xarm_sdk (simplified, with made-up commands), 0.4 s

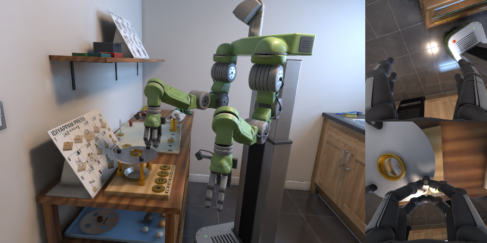R 527 61 1004, 3 0 -100, -46 -89 -2, 7, tips 18 -12 145, 18 12 144, -18 6 144, -18 -7 144. L 354 411 950, 0 0 -100, -61 -79 0, 126, tips 18 74 147, 18 -74 146, -18 -74 147, -18 74 147. Base. Camera 672 1018 1378, -27 -93 -26, -96 27 4
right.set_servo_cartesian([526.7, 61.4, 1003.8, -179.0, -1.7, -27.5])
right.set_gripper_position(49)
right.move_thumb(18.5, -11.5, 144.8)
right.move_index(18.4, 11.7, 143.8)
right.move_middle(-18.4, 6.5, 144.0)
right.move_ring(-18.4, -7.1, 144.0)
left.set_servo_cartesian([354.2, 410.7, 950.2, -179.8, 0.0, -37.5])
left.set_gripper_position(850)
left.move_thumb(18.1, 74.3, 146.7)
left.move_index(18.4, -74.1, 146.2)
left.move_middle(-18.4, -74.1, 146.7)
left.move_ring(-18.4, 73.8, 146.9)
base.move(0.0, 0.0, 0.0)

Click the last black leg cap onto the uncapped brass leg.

right.set_servo_cartesian([526.3, 59.3, 1007.6, -180.1, 0.1, -27.4])
right.set_gripper_position(36)
right.move_thumb(18.5, -11.6, 144.9)
right.move_index(18.4, 11.7, 144.0)
right.move_ring(-18.4, -7.1, 144.1)
left.set_servo_cartesian([357.6, 411.1, 949.1, -179.9, 0.2, -37.5])
left.set_gripper_position(849)
left.move_thumb(18.1, 74.2, 146.3)
left.move_index(18.4, -74.6, 146.0)
left.move_middle(-18.4, -74.4, 146.8)
left.move_ring(-18.4, 73.6, 146.9)
base.move(0.1, 0.0, 0.0)
